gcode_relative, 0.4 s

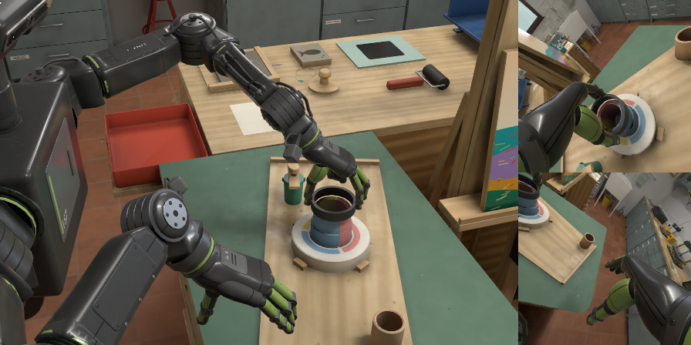R 381 -241 212, 0 0 -100, 100 0 0, 96, tips 15 -12 123, 21 106 124, 4 106 125, -13 107 122, -28 104 102. L 573 111 130, -1 1 -100, -99 12 1, 82, tips 15 1 125, 24 -96 125, 6 -96 125, -10 -42 56, -22 -42 51. Base. Camera 362 -829 884, 6 81 -58, 100 -7 0

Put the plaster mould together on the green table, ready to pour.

T2 G91 G1 X0.0 Y-0.2 Z-25.5 A0.0 B0.0 C0.0 S67.2
